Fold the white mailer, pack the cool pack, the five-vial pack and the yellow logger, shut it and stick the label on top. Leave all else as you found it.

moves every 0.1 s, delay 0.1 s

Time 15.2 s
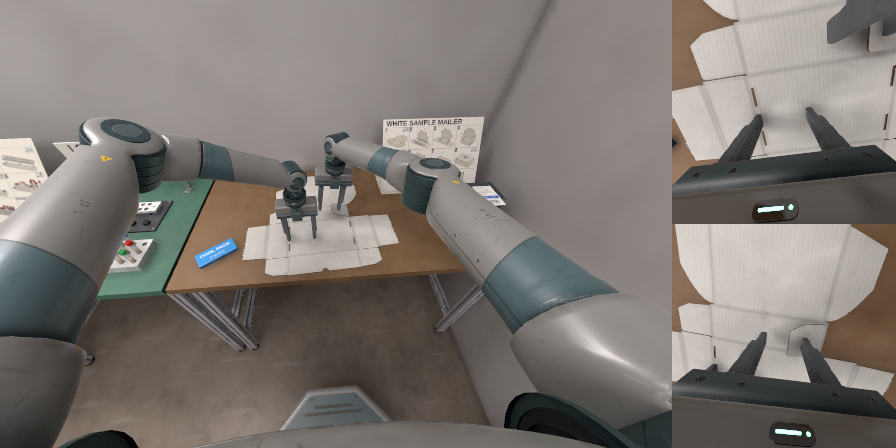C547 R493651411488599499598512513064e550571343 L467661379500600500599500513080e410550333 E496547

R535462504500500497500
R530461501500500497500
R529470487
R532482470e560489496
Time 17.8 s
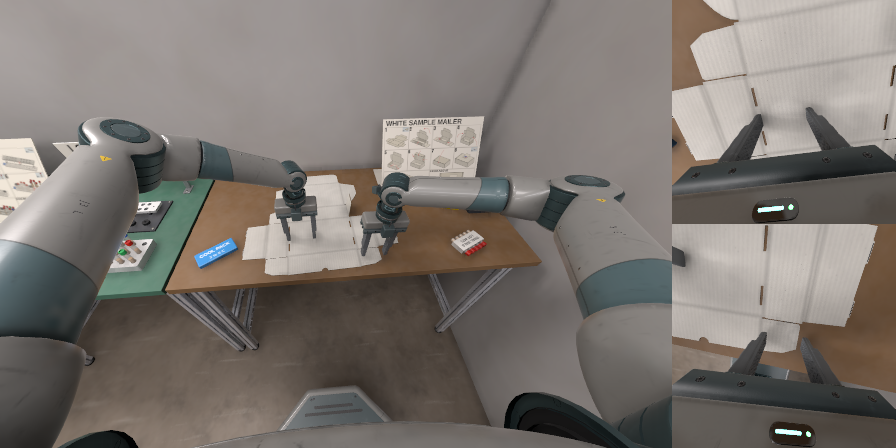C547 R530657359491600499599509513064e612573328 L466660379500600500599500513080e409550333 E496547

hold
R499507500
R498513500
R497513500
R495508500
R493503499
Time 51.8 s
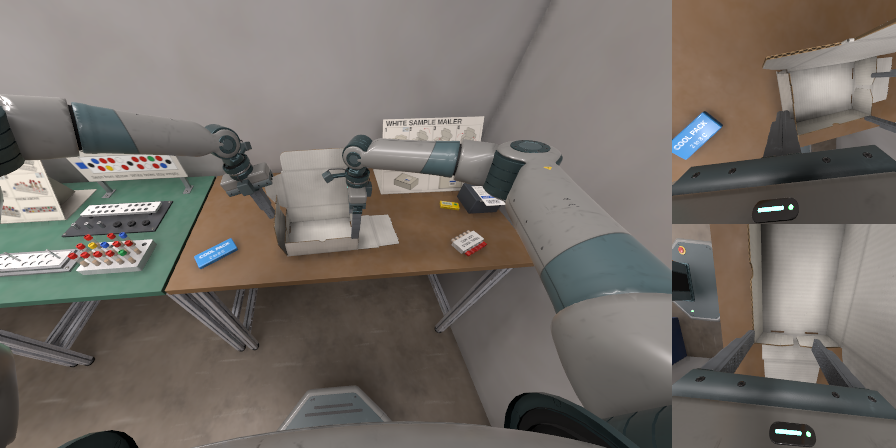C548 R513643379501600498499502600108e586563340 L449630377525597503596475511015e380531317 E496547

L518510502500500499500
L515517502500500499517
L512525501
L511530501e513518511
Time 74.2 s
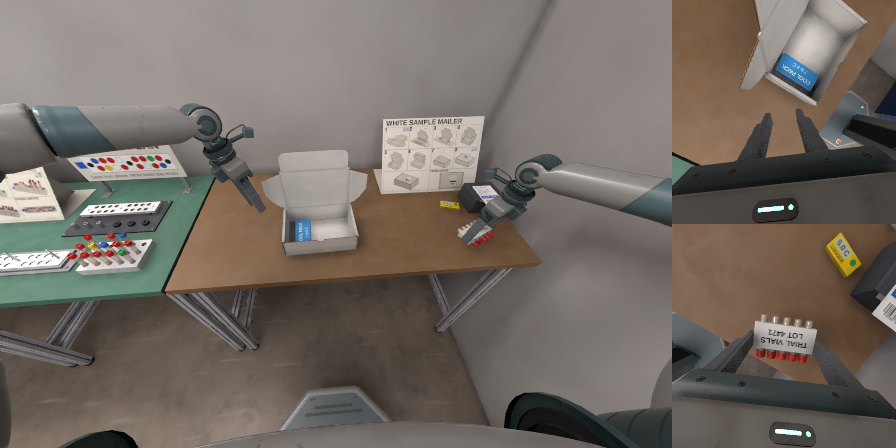C548 R616645370495599510588500548106e652555287 L434618377524597503562487423044e367537308 E496547

L484476541510538491500
L494480544511537492500
L500483540511531493500
L501486532510524494500e524506521
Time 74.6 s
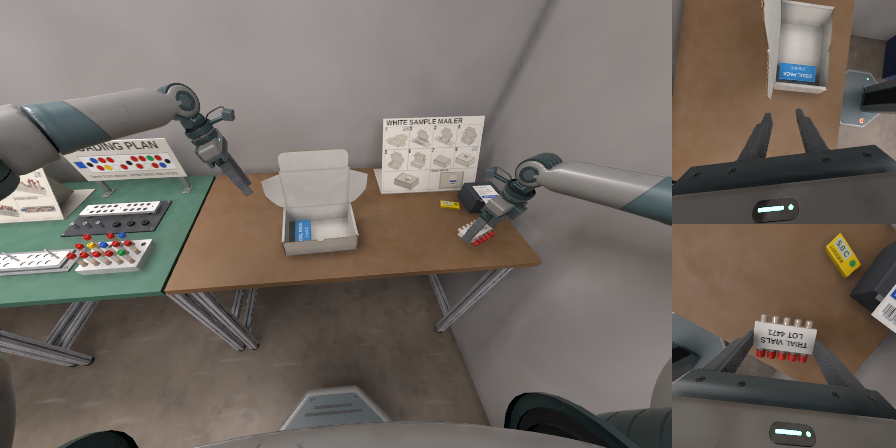C548 R616645370495599509588500548106e652555287 L430611391535594501525492403044e371542312 E496547

L500490520507515497500e518503515
hold
hold
hold
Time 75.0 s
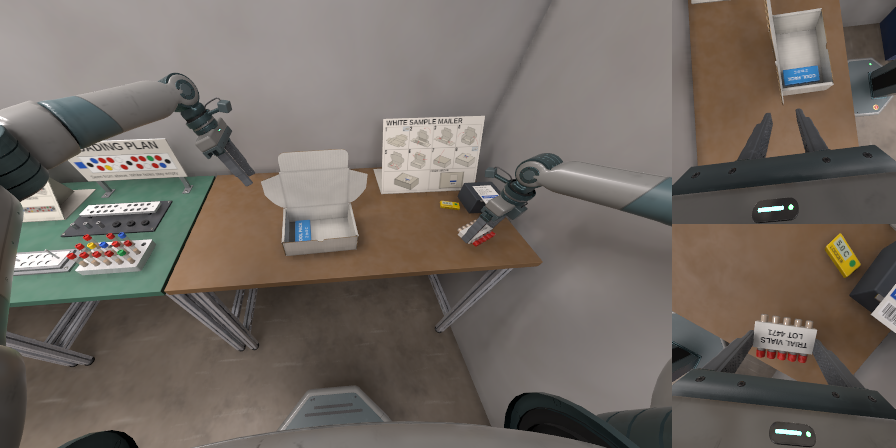C548 R616645370495599510588500548106e652555287 L430608396537593502511497401044e374542314 E496547

hold
R498481499
R492464500
R471452503500503500500
R447455505500506500500
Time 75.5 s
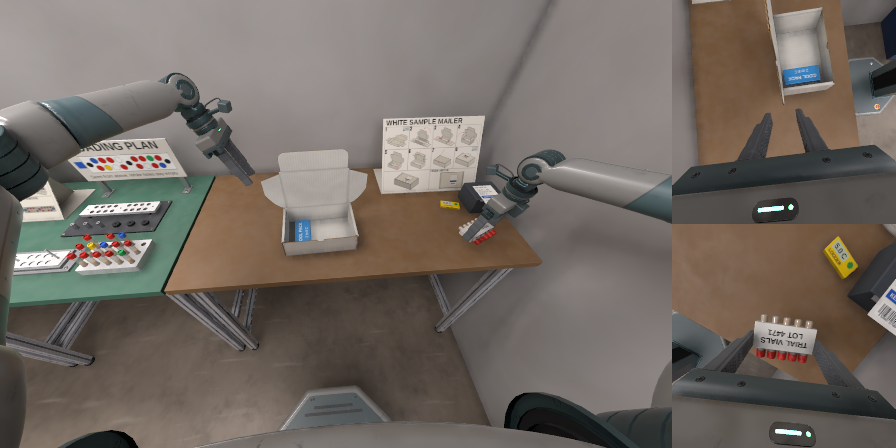C548 R615639370495599510588500548106e652553286 L430608396537593502512497401044e374542314 E496547

R425469509499509500500
R413484511499510500500
R407494512499510500500e459497557
R406498512500510500500e453495558
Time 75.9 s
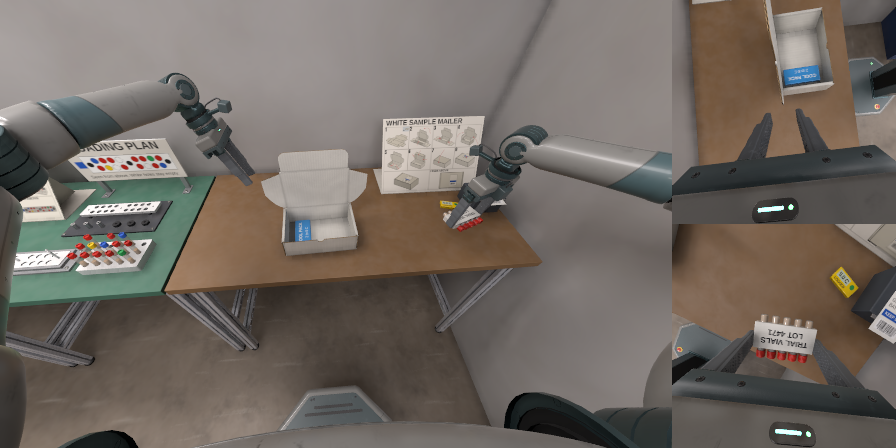C548 R592630373496599510592500539106e643551301 L430608396537593502512498401044e374542315 E496547

R406498511501510500500
R406498510501510500500 L500499498
R406498510500510501500
R406499511500510501500e431500553
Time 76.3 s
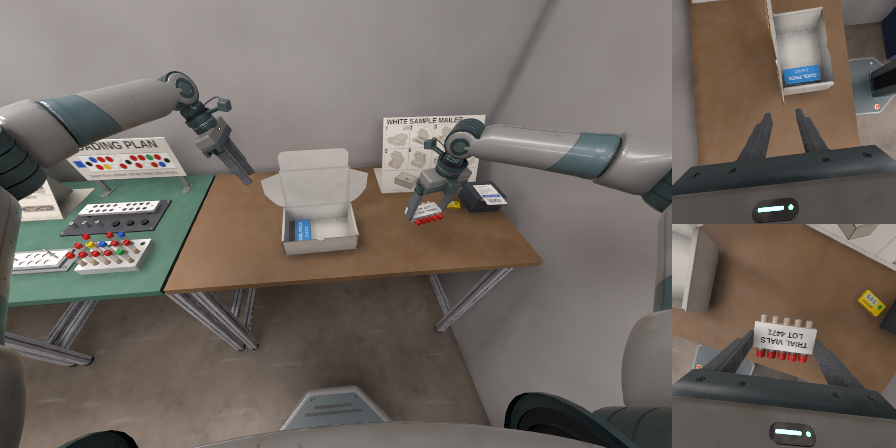C548 R561628377498599510596499528106e626549319 L430607396537593502512498401044e374542314 E496547

R406500511500510501500
R406499512501510500500
R406499511501509500500
R407499511501507501500e417504534
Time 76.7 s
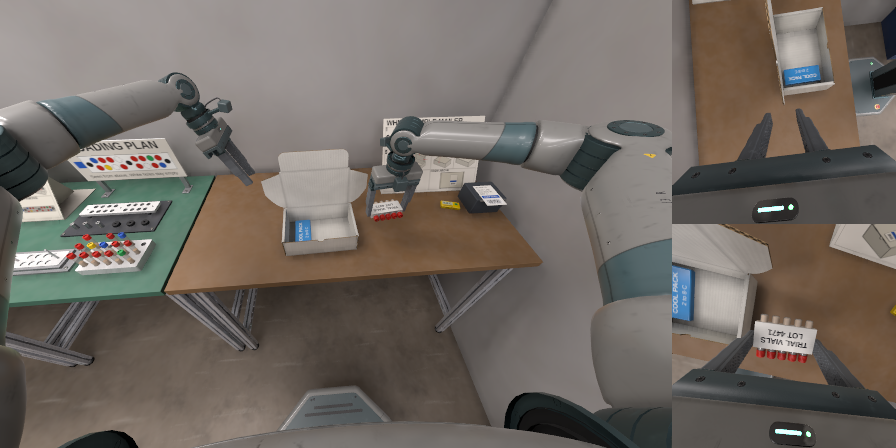C548 R531630381499600510599499516106e601550334 L430609396537593502512497401044e374542314 E496547

R411500510501504501500e419504527
R418503510e422506521
R435512507e435510514
R454522506e452517508
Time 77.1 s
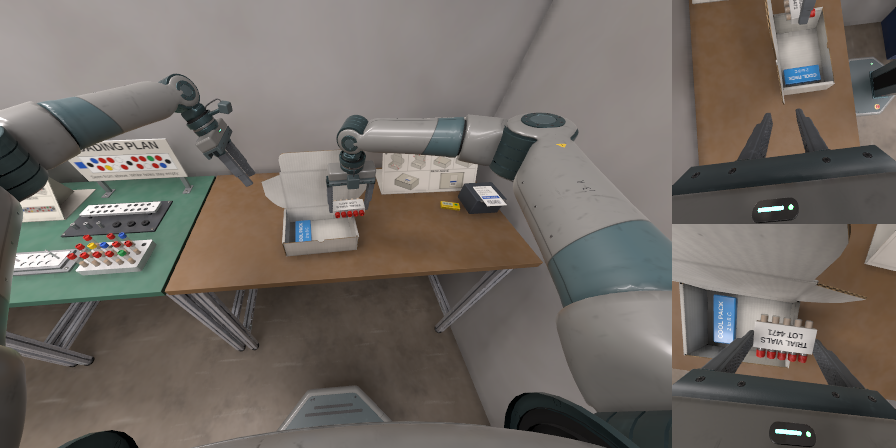C548 R502631385500600510599499511106e576552342 L430609396537593502512497401044e375542314 E496547

R475537506e468526504
R490550507e479535501
R499557506e486537499
R501556503e488536498
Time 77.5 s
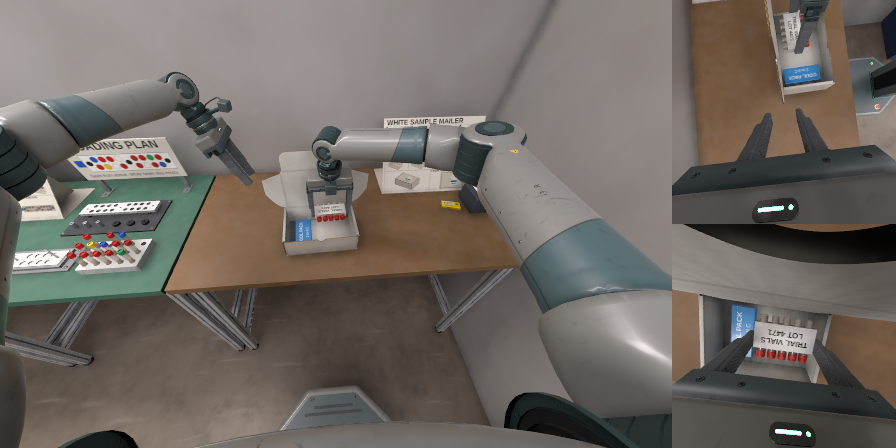C548 R493643388499600510599500512106e568561343 L430609396538593502512498401044e375542314 E496547

R501544501e490530498
R501530500e493520498
R501516499
R501509499
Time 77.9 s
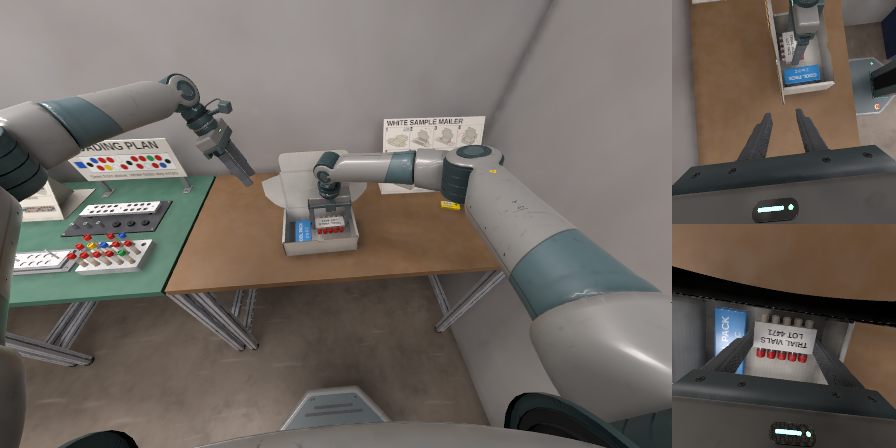C548 R492658388499599510599500512106e566568342 L430609396537593502512497401044e375542314 E496547

R501503499
R501501499500500500510
hold
hold
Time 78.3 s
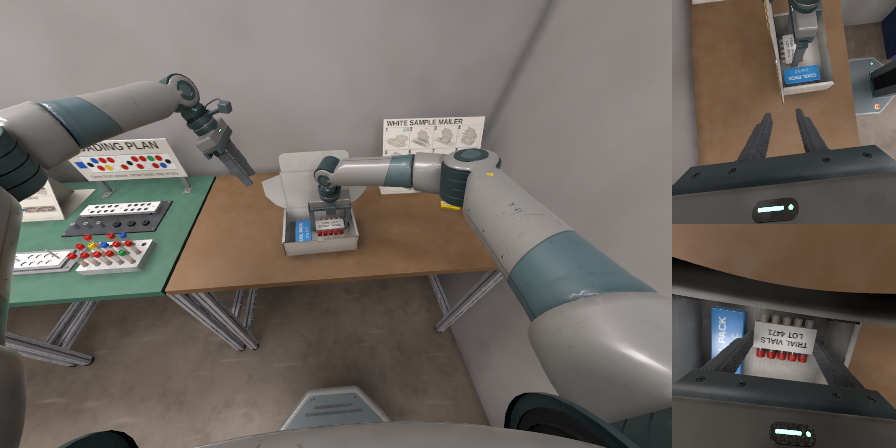C548 R492659388499599510599500512116e566569342 L430609396537593502512498401044e374542314 E496547

hold
hold
hold
hold
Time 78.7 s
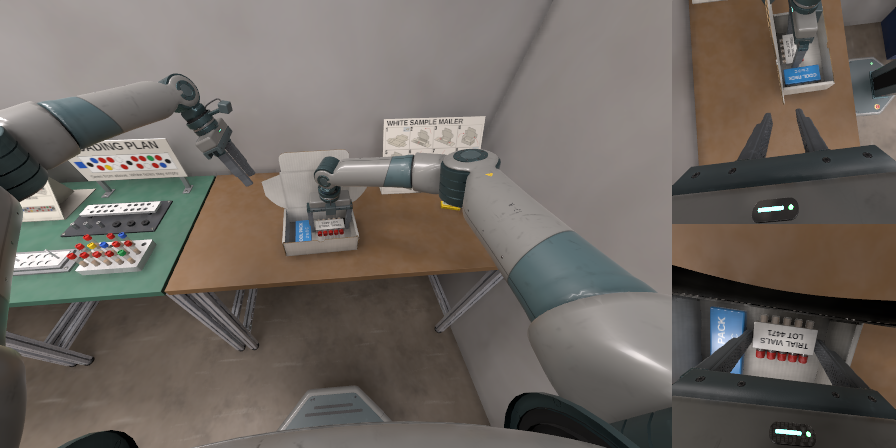C548 R492659388499599510599500512116e566569342 L430609396538593502512498401044e375542314 E496547

R502499499
R503499499
hold
hold
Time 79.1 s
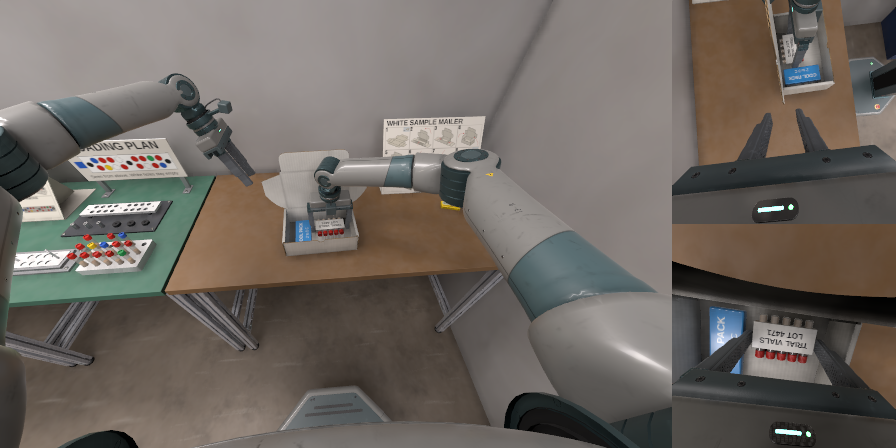C548 R493659388499599510599500512116e566569342 L430609396538593502512498401044e375542314 E496547

hold
hold
R501481499
R501462499
R501436499
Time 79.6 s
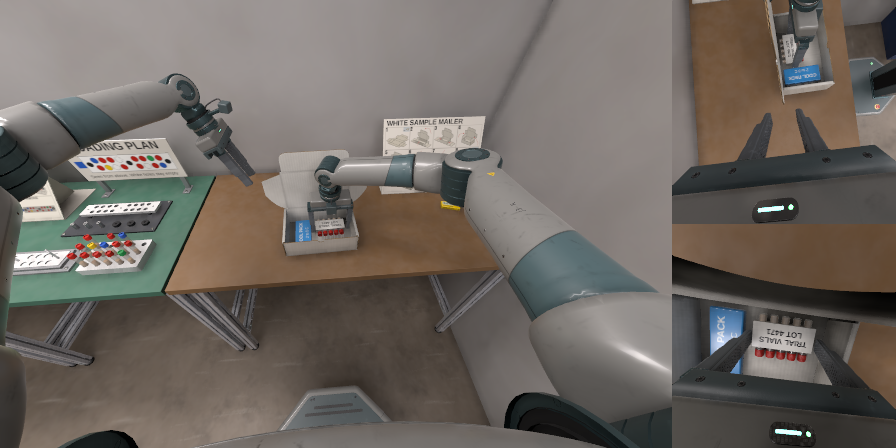C548 R493655388499599511599500512116e567566342 L430609396538593502512497401044e375542314 E496547

R505425498e508458503
R524430498e525459499 Le504503503
R547447497e544468495
R571470496500501500500e562483488
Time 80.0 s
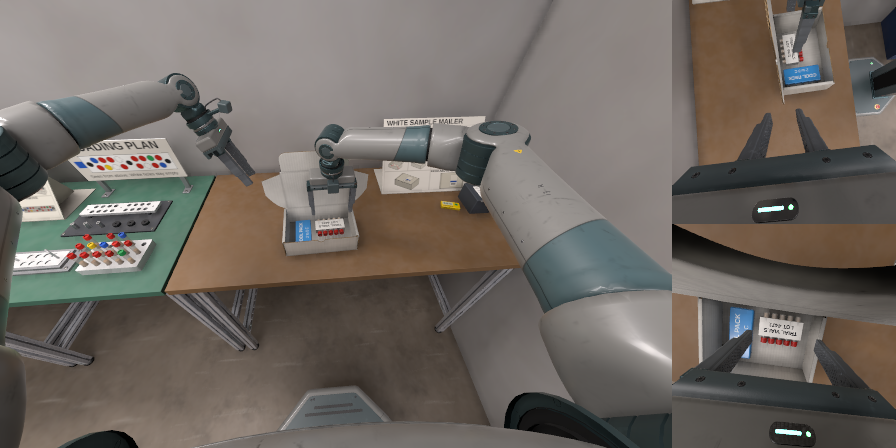C548 R499633388499599511599500512116e575553342 L430609396538593502512498401044e375542314 E496547

R584486495501502500472e571490482 L502499499500500500500
R591495495501504500500
R593498496502505500500
R592499500502506499500
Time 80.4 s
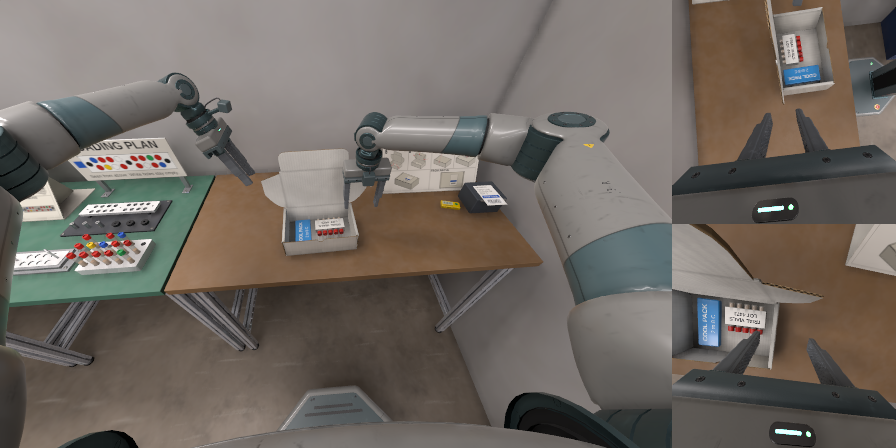C548 R526629387499599513600500508088e600549335 L430608396538593502512497401044e374542314 E496547

R592500506503507499500e561502468
R589500516503507499500e549500471
R588500525504507499500e542501473
R586499533504507499500e531503478
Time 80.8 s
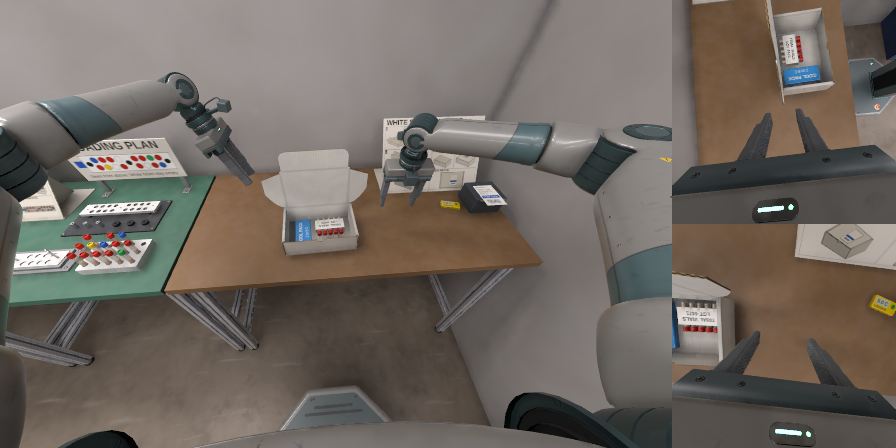C548 R556629392500599516600499501088e619550324 L430608396538593502512497401044e374543314 E496547

R585499537504507500500e524505482
R584500538504507500500e517505487
R583499538504507500500e512505491
R583498539504507499500e506504494
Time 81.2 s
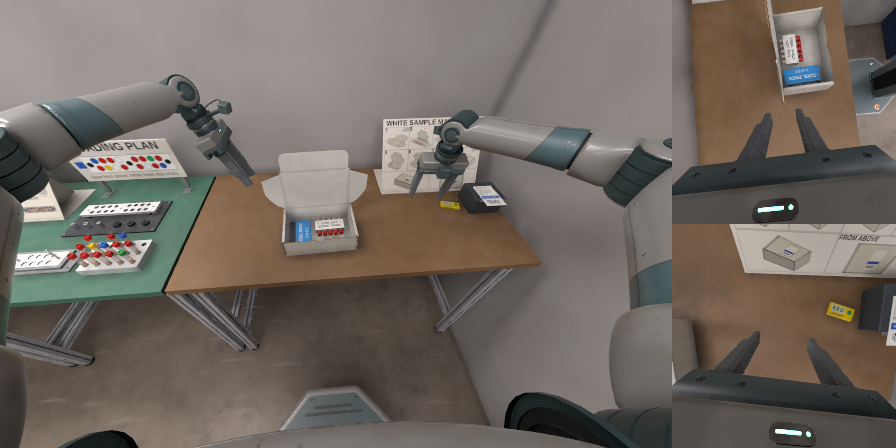C548 R583630404501598520600500493088e627551318 L430609396538593502512497401044e374543314 E496547

R582501538504507499500
R574513534504505499500
R562527529
R540540519502502499500 L500499499
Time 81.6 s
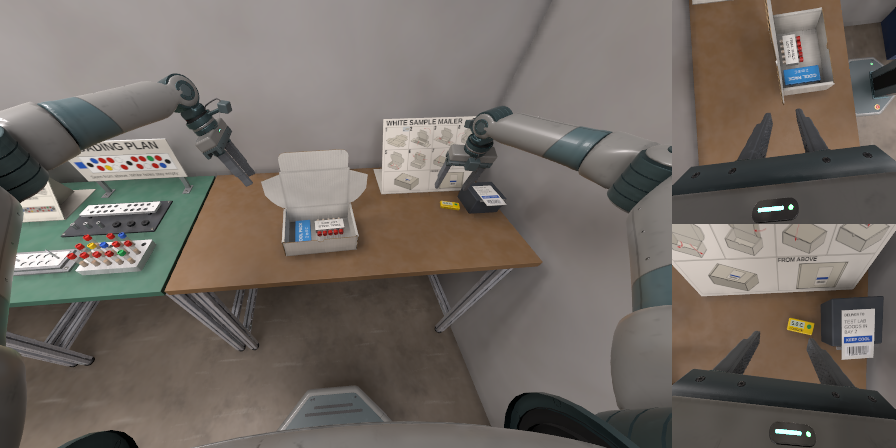C548 R609633416503597523599500487088e627555318 L430609396538593502512498401044e374543314 E496547

R521543510
R506532503
R501517500
hold
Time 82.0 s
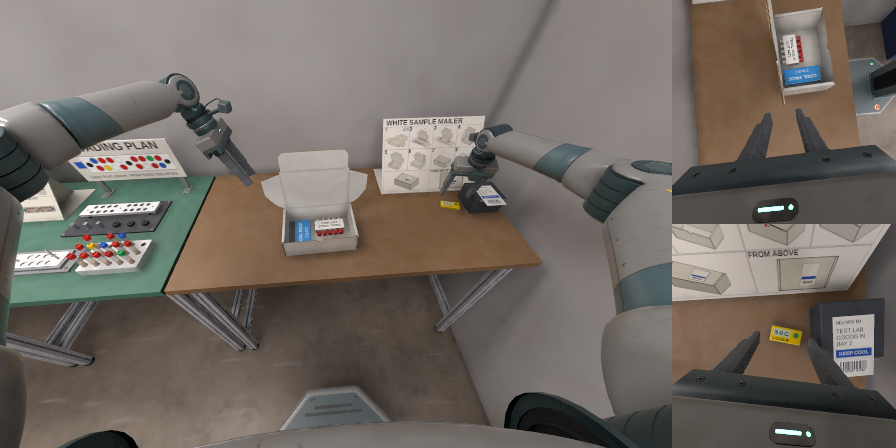C548 R614645419503597523599500486088e624562319 L430609396538593502512497401044e374543314 E496547

hold
hold
hold
hold
hold
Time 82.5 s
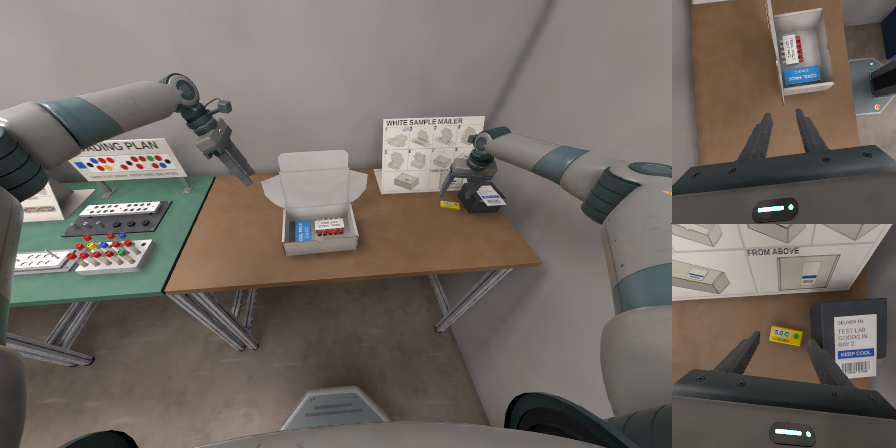C548 R614646419504597524599500486088e624562319 L430609396538593502512497401044e374543314 E496547

R497498498
hold
hold
hold
hold
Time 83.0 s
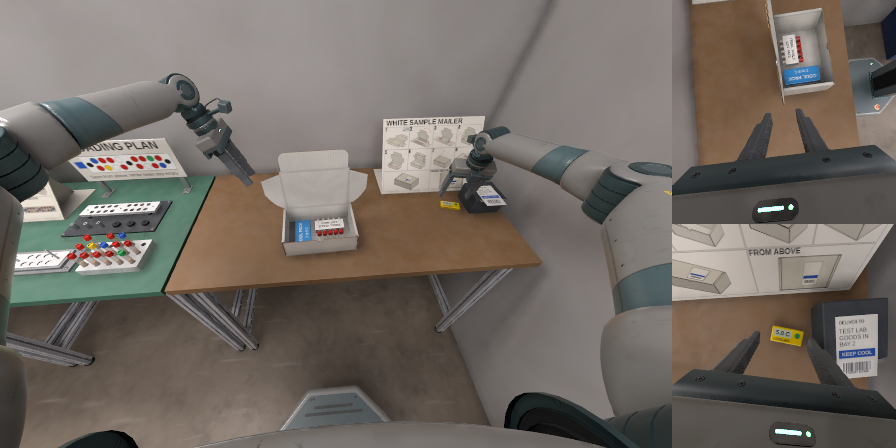C548 R614645419504597524599500486088e624562319 L430609396538593502512497401044e374543314 E496547

R501514500500504500500e490507506
R503528501500507500500e485515509
R503536501500507500500e483519509
R503532500
R502523499
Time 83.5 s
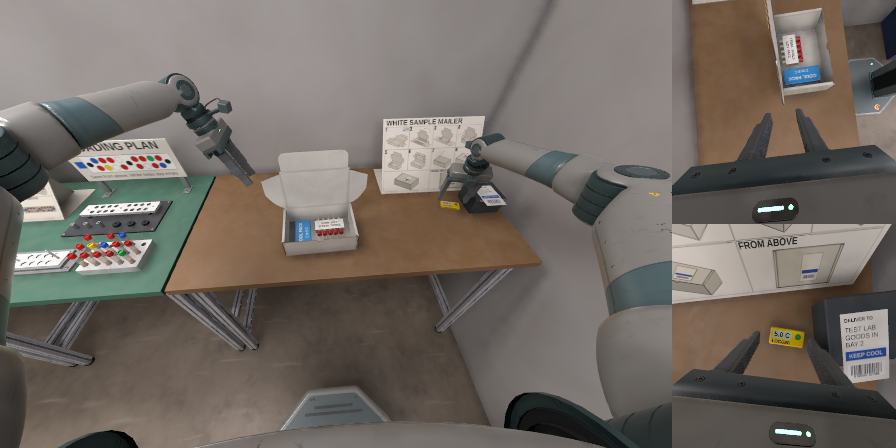C548 R615654420505597523598500480088e621566321 L430609396538593502512497401044e374543314 E496547

R501516498501500500478
R500508498
hold
hold
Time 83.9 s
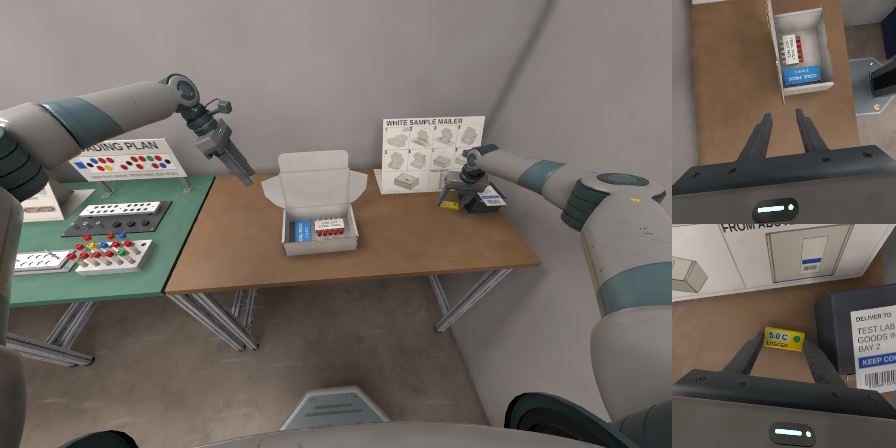C548 R615659420505597524598500479073e620569321 L430609396538593502512497401044e374543314 E496547

R499501498
R498495499500500500492
R495485499
R490467501
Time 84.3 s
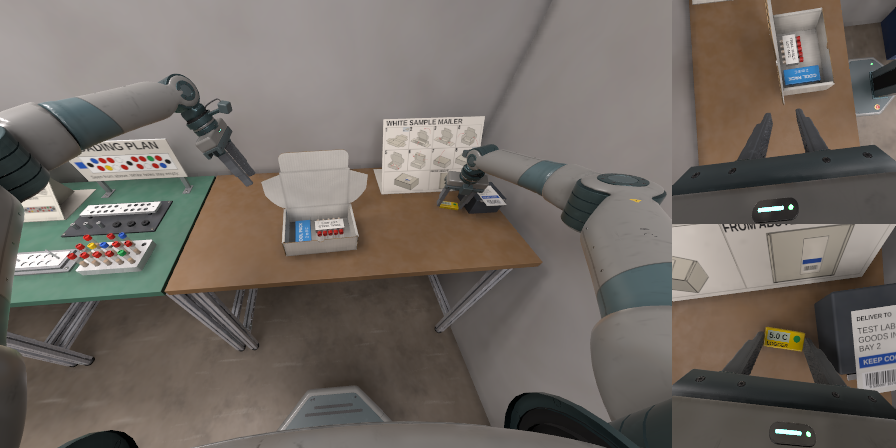C548 R614658420505597524598500479073e621568321 L430609396538593502512497401044e374543314 E496547

R486452501
R487458500
R492475499
R497491499
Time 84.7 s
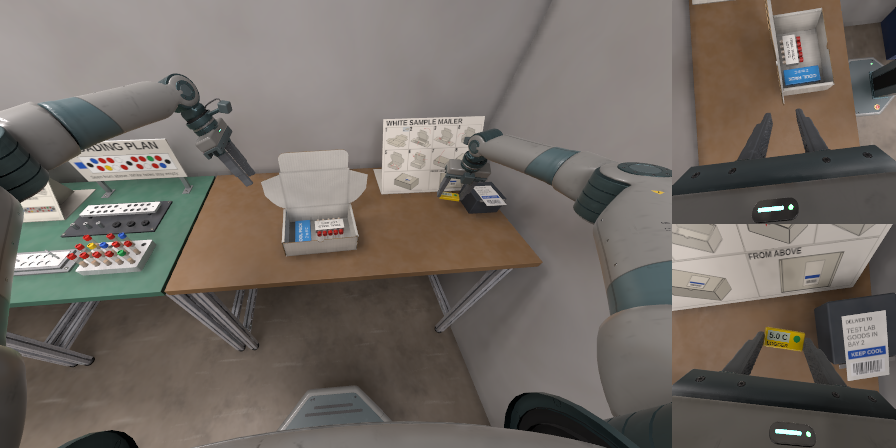C548 R611646420505597524598500479073e622562321 L430609396538593502512497401044e374543314 E496547

hold
hold
hold
hold
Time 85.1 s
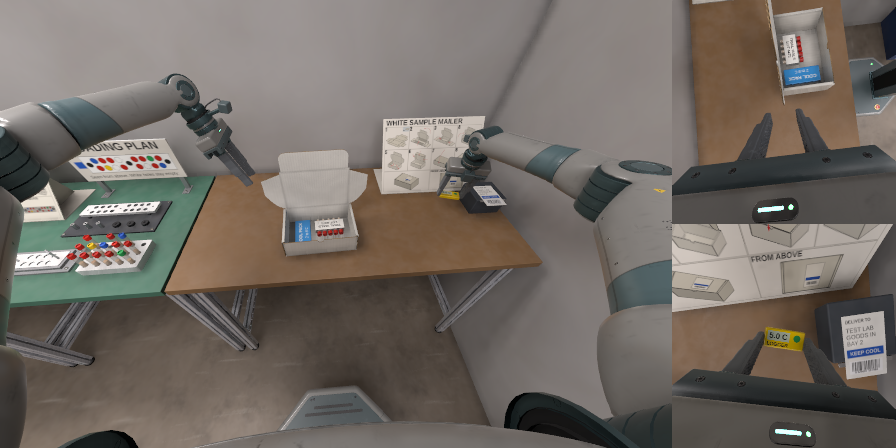C548 R611646420505597524598500479073e622562321 L430609396538593502512497401044e374543314 E496547

hold
R500497498
hold
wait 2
R498480498e497490505
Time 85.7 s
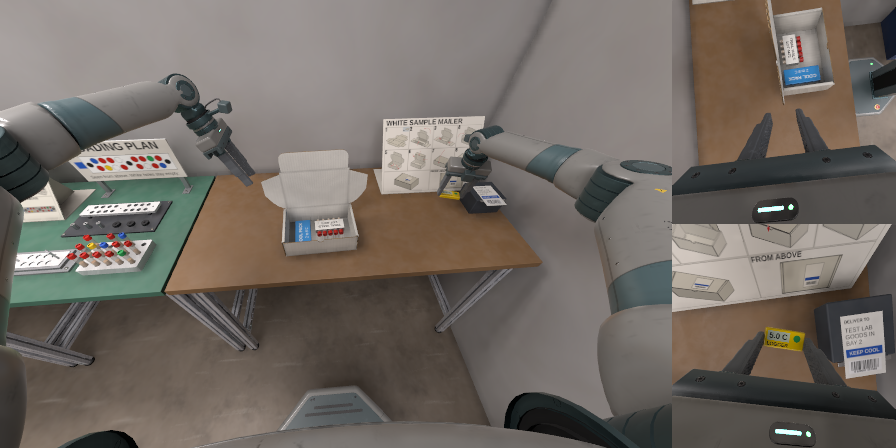C548 R611645420505597524598500479073e622562321 L430609396538593502512497401044e374543314 E496547

R492463495e501479502
R473452487500497500500
R450456476499494500500
R429470468499492500500
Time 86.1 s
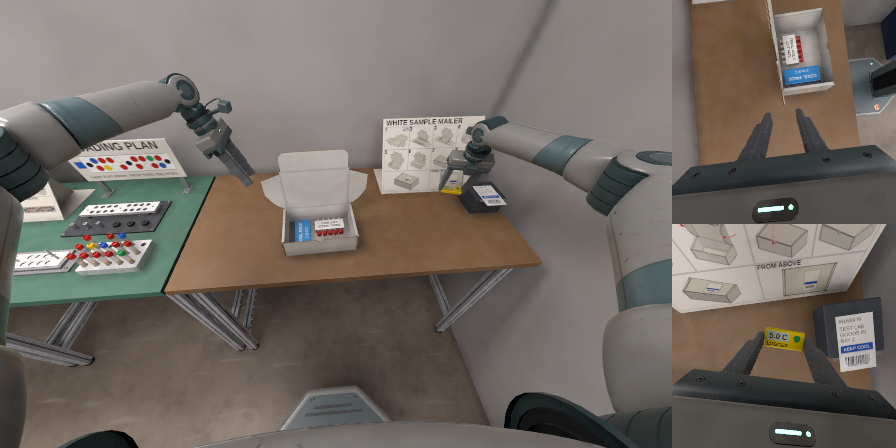C548 R606635418505597525598500481073e625555319 L430609396538593502512497401044e374543314 E496547

R418484464499492500500e496490504
R413494462499491500500e490493507
R411499461499491500500e484497513
R412500460499491500500e479499516
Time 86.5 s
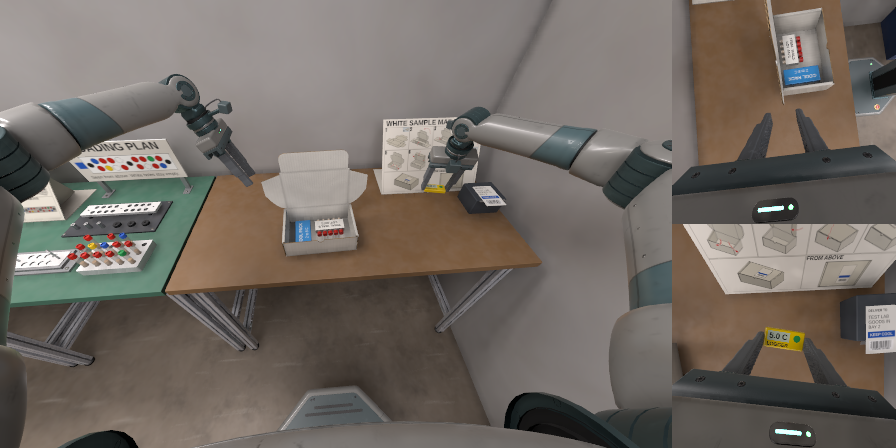C548 R581629408503597525599499490073e624551320 L430609396538593502512497401044e374543314 E496547

R411500460499491501500e473499520
R411500460499491501500e469500522
R411499460499491501500e462500525
R412499461499491501500e456500527
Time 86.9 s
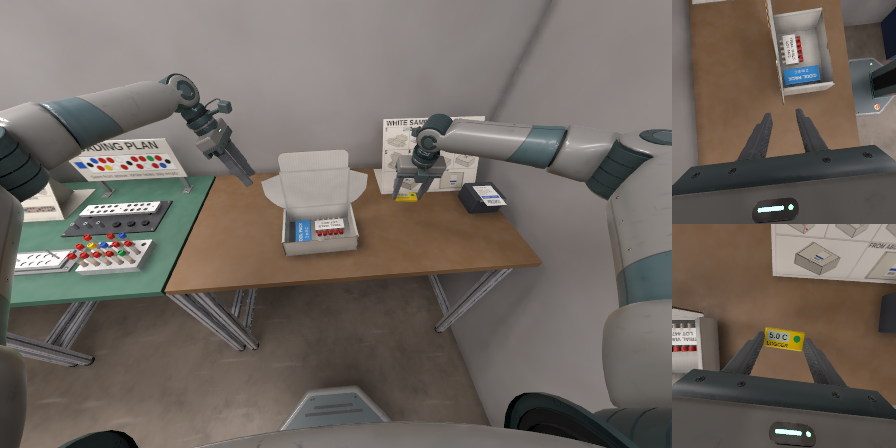C548 R552630395501597525600499500073e616550326 L430609396538593502512497401044e374543314 E496547

R412500461500491500500e452501527
R412499461500492500500e447501527
R413500461500494500500e440502527
R417500463500496501500e439502524
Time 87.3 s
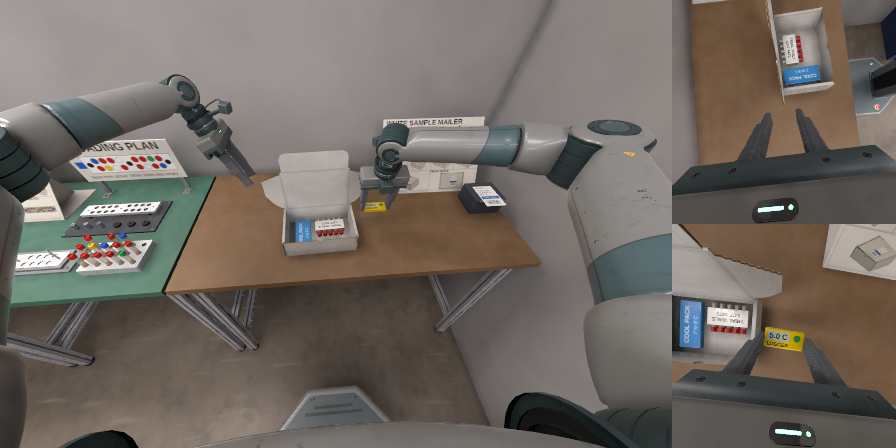C548 R523630383499597525600499509073e599550335 L430609396538593502512497401044e374543314 E496547

R424503465e438505521
R440513472e449510516
R456523480
R476539491
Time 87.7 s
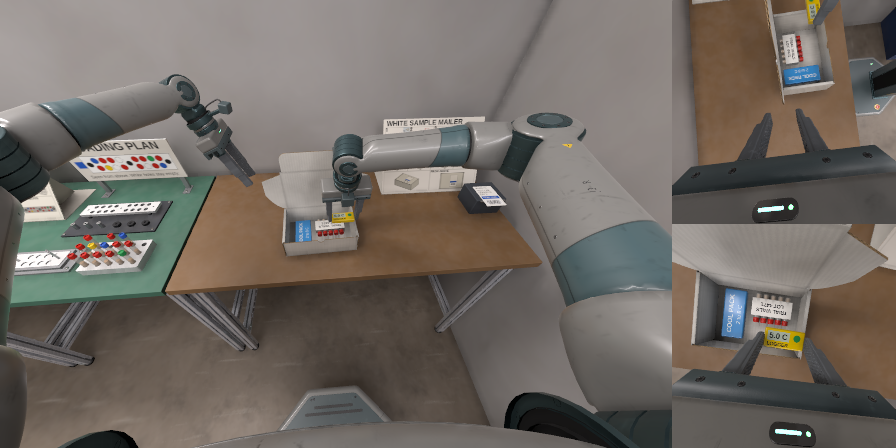C548 R499632372498597524599499512073e582552341 L430609396538593502512497401044e375543314 E496547

R489550499
R498556503
R500554503
R500542502e494528498
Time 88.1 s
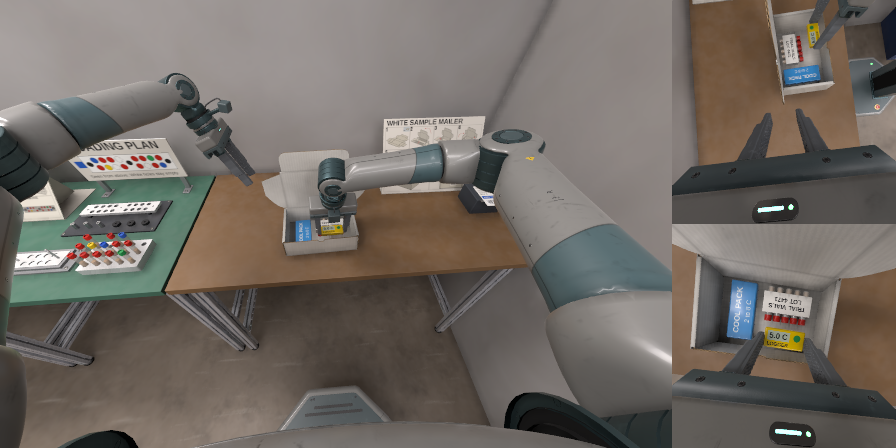C548 R494648372497597524599500512073e578563341 L430609396538593502512497401044e375543314 E496547

R501529500e494517499
R501516499
R501509499
R501504499
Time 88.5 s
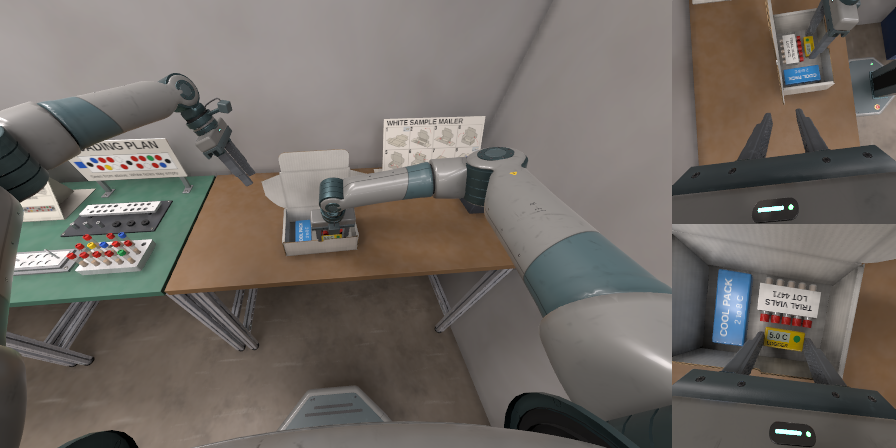C548 R494658372497597524599500512073e577568341 L430609396538593502512497401044e375543314 E496547

R501501499500500500510
R501501499500500500509
hold
hold
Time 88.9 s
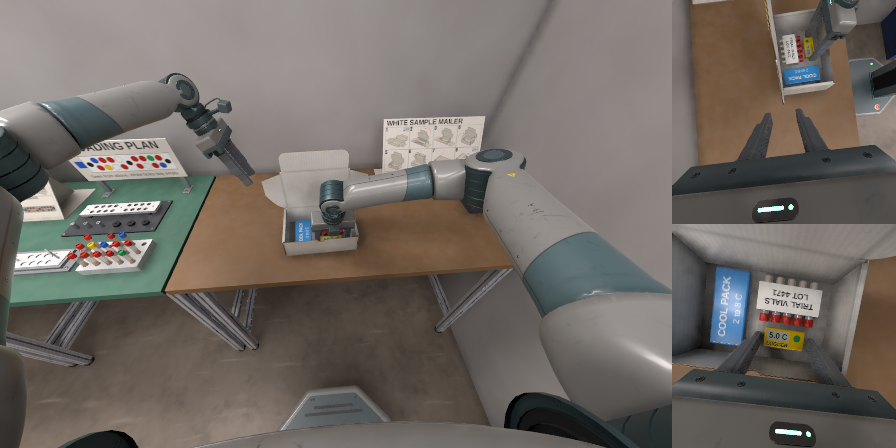C548 R494659372497597524599500512082e576568341 L430609396538593502512497401044e375543314 E496547

hold
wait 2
R502499499
R503500500
hold
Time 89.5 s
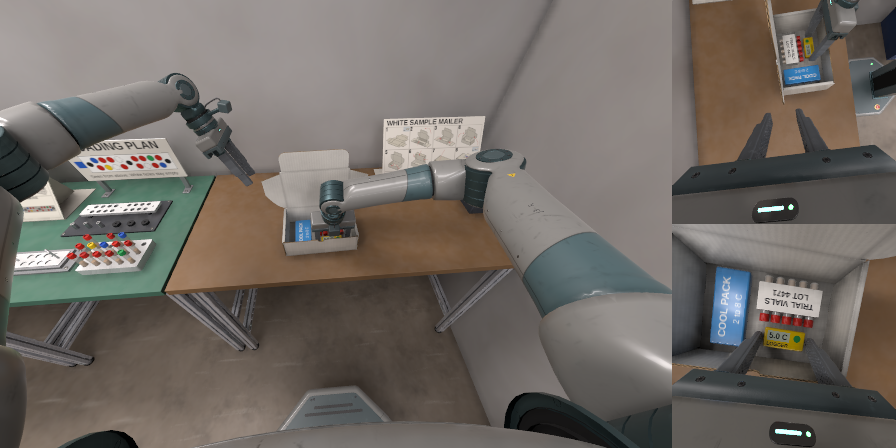C548 R495659372497597524599500512082e577568341 L430609396538593502512497401044e375543314 E496547

hold
hold
hold
R501489499 L510510498501500500500
R501478499 L520522498502500500500
